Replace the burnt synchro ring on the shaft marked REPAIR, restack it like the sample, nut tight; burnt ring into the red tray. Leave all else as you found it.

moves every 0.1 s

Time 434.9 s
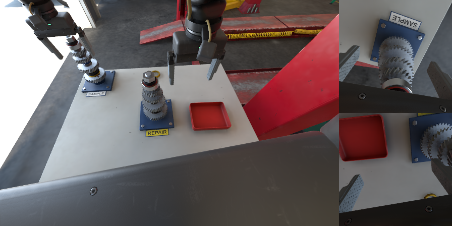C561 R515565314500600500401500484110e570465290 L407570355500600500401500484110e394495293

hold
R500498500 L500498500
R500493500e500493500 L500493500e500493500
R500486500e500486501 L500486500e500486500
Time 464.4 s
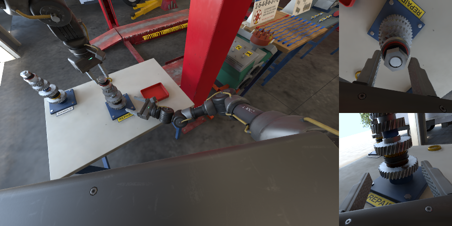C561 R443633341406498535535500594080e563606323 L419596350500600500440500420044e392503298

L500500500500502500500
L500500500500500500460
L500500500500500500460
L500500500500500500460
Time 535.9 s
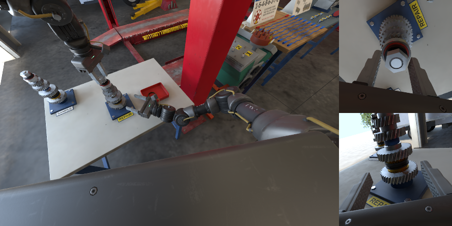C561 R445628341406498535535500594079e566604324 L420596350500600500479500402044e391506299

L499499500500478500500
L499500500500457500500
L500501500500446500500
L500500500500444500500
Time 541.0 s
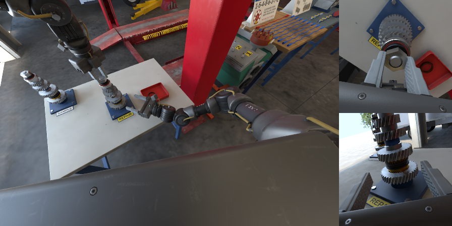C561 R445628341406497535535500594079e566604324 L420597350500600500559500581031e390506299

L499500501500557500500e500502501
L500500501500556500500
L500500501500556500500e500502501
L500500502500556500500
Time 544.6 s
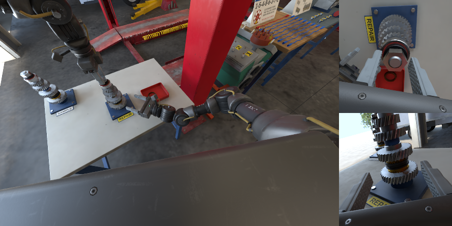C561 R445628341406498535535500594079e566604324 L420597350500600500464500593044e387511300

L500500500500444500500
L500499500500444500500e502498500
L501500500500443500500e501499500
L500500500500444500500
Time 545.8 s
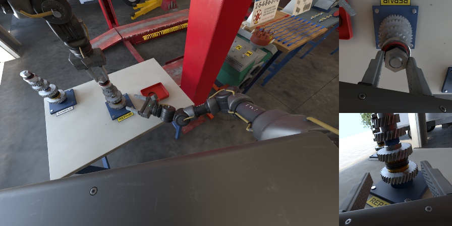C561 R445628341406498535535500594079e566604324 L420597350500600500405500469032e388512300

L500499500500500500490
L500499500500500500490
L501499500500500500490
hold
hold
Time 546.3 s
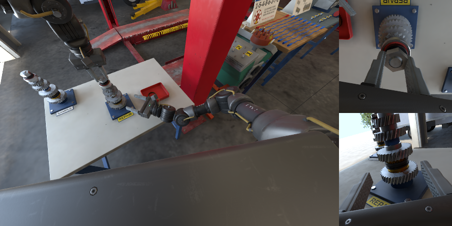C561 R445628341406498535535500594079e566604324 L420597350500600500405500469031e388512300

hold
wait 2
L500499500500523500500
L500499500500545500500e504491498
L500499500500555500500
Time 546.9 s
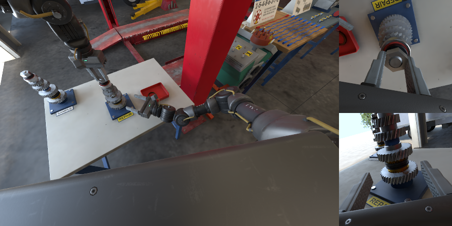C561 R445628341406498535535500594079e566604324 L420597350500600500400500509031e388510300

L500499500500556500500
L500499500500557500500e506489497
L500499500500557500500e503494498
L500499500500556500500
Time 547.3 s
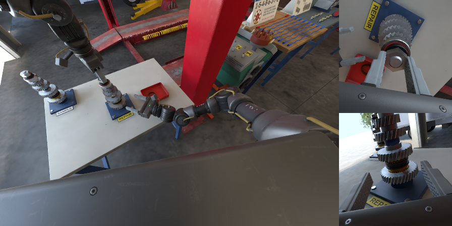C561 R445628341406497535535500594079e566604324 L420597350500600500438500578031e390507299

L500499500500556500500e500499500
L499499500500556500500
L499499500500556500500e499501500
L499499501500556500500
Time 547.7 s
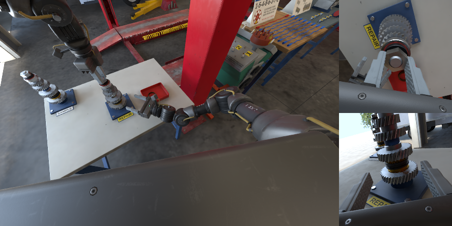C561 R445628341406497535535500594079e566604324 L420597350500600500512500599031e390506299

L499499501500557500500e500500500
L499499501500557500500e500501501
L499499501500556500500
L499499501500556500500e500500500
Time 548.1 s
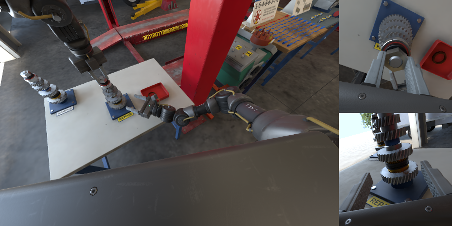C561 R445628341406498535535500594079e566604324 L420597350500600500581500559031e390507299

L499499502500556500500
L500499502500556500500e500502501
L500499502500556500500
L500499502500556500500e500500500
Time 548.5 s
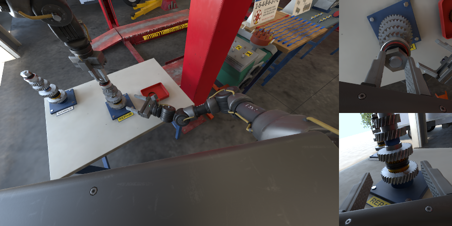C561 R445628341406498535535500594079e566604325 L420597350500600500599500484031e390507299

L500499502500557500500
L500499502500557500500e501499500
L500499502500556500500e500501501
L501499502500556500500
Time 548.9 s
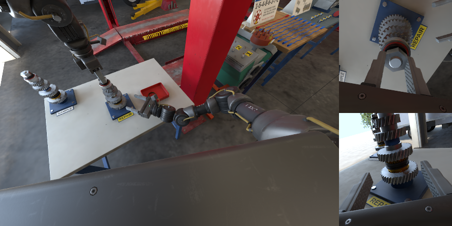C561 R445629341406498535535500594079e566604324 L420597350500600500556500417031e390507299

L501499501500556500500e500501500
L501499501500556500500
L501499501500553500513e499502500
L501499501500534500500
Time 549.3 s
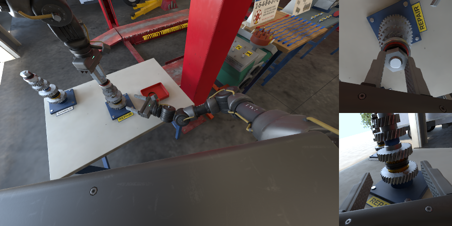C561 R445628341406498535535500594079e566604324 L420597350500600500484500401031e390507299

L501499501500514500500
hold
hold
hold
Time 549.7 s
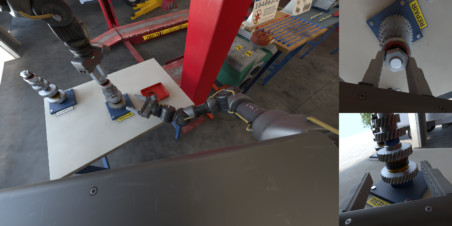C561 R445628341406498535535500594079e566604324 L420597350500600500479500402042e390507299

hold
hold
L500500499500496500500
L500500499500478500500
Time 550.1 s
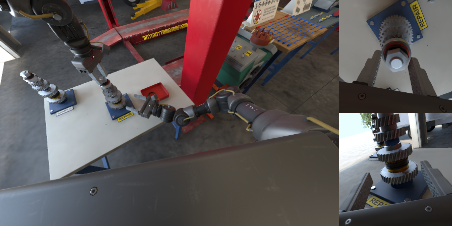C561 R445628341406498535535500594079e566604324 L420597350500600500484500401044e390507299

L500500500500457500500
L500500500500446500500
L500500500500444500500
L500500500500444500500e498503501
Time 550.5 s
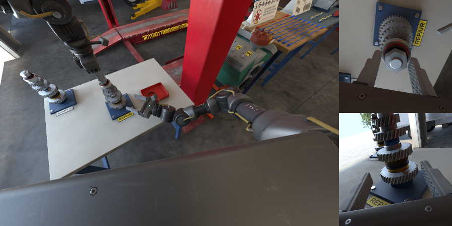C561 R445628341406498535535500594079e566604324 L420597350500600500556500417044e388511300

L500500500500445500500
L501499500500444500500e501498499
L501500500500444500500e501498499
L500499500500444500500
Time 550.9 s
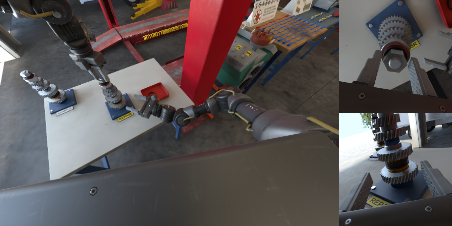C561 R445628341406498535535500594079e566604324 L420597350500600500599500483044e388511300

L500500499500443500500e499500500
L500500499500444500500
L500500500500444501500e502498500
L500500500500444500500e502498500
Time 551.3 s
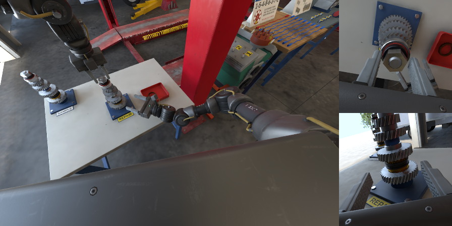C561 R445628341406498535535500594079e566604324 L420597350500600500580500560044e388511300

L500499500500444500500
L500499500500444500500e500499500
L500500500500443500500
L500500500500444500500e502496499
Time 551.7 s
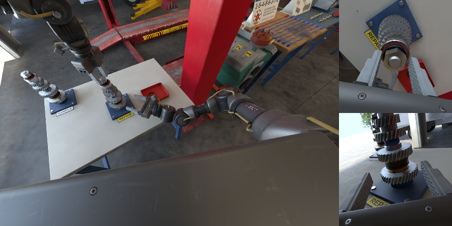C561 R445629341406498535535500594079e566604324 L420597350500600500513500599044e388511300

L500500500500444500500
L500499500500444500500e502498500
L500500499500443500500e500499500
L500500499500444500500
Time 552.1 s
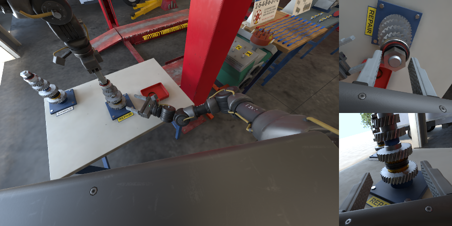C561 R445628341406498535535500594079e566604324 L420597350500600500437500578044e388511300

L500500500500444500500e500500500
L500500500500444500500
L500499500500444500500e500501500
L501499500500444500500e500499499
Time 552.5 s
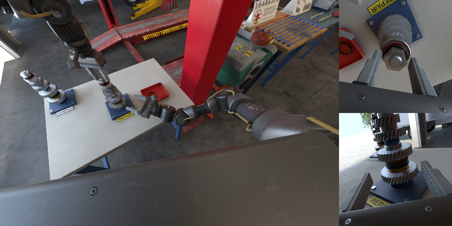C561 R445628341406498535535500594079e566604324 L420597350500600500400500509044e387512300

L500499500500447500500
L500500500500466500500
hold
L500500500
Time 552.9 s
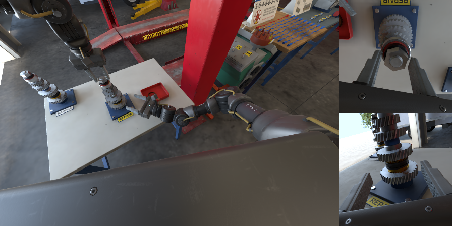C561 R445628341406498535535500594079e566604324 L420597350500600500405500469044e387512300

L500500499500500500460
L501499499500500500460
L500499500500500500460
L500500500500500500462
hold
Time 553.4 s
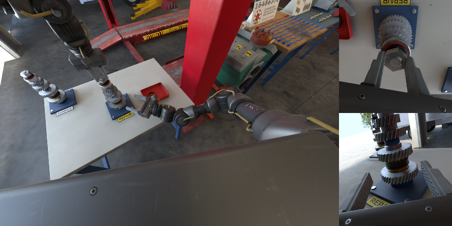C561 R445628341406498535535500594079e566604324 L420597350500600500405500469031e387512301

hold
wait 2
L500500500500522500500e503493498
L500500500500544500500
L500500500500553500500
